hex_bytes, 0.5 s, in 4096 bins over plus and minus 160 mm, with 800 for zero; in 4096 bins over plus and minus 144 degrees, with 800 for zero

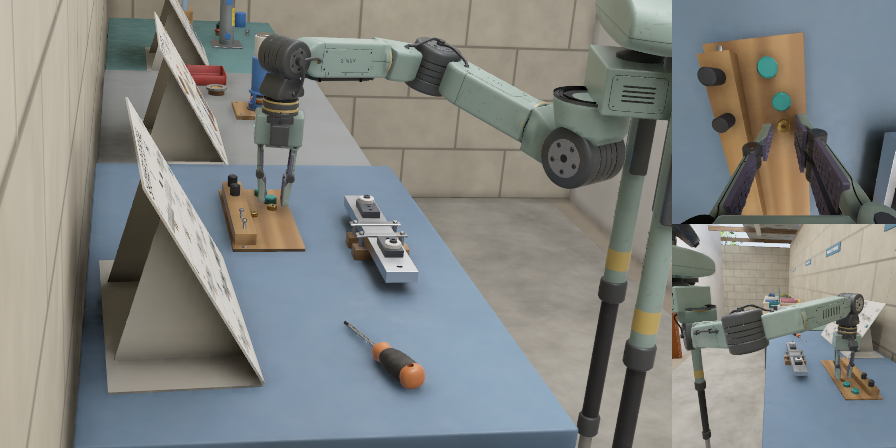R -70 642 1883, -3 100 0, 100 3 8, 27. Base. Camera 681, 2 35 94, 100 -7 0

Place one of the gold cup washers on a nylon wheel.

7F97F48957EC8017FFC56800800800
